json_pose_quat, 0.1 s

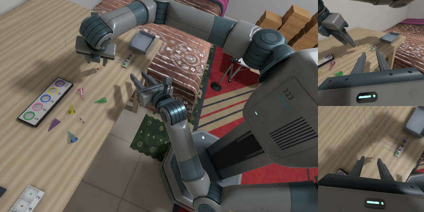R 598 -521 71, -1 -45 -89, -95 28 -13, 50. L 453 -399 85, 13 -93 -34, -99 -14 0, 40. Camera 656 47 651, -35 -42 -84, -91 35 21
{"right": {"position": [0.598, -0.521, 0.071], "rotation": [0.140, 0.570, -0.788, 0.183], "gripper": 0.050}, "left": {"position": [0.453, -0.399, 0.085], "rotation": [0.375, 0.618, -0.537, 0.434], "gripper": 0.040}}

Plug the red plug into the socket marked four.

{"right": {"position": [0.597, -0.532, 0.061], "rotation": [0.225, 0.587, -0.747, 0.218], "gripper": 0.044}, "left": {"position": [0.452, -0.400, 0.085], "rotation": [0.375, 0.618, -0.538, 0.433]}}
